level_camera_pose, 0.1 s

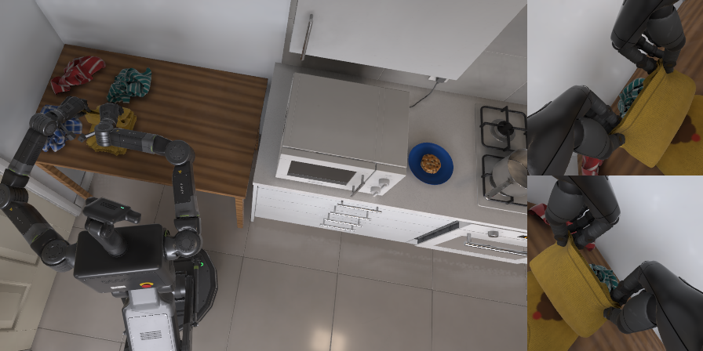R -573 1489 795, 6 93 37, -30 -34 89, 0, tips 16 37 124, 22 52 126, 6 50 126, -12 47 122, -28 49 110. L -692 1488 815, 6 92 38, -56 34 -75, 1, tips 13 -35 124, 21 -52 126, 1 -52 126, -13 -46 122, -27 -49 110. Base. Camera 2441, 5 94 34, 100 -5 0
R357872449506593537470466589000t500500500i500500500m500500500r500500500l500500500 L327872454506592538444534425001t500500500i500500500m500500500r500500500l500500500 B500500500

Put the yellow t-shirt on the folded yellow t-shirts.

R356876444506593537470466589000t503536481i497476488m499488493 L326876449506593537444534425000t508462480i497525488m503512493r500499500
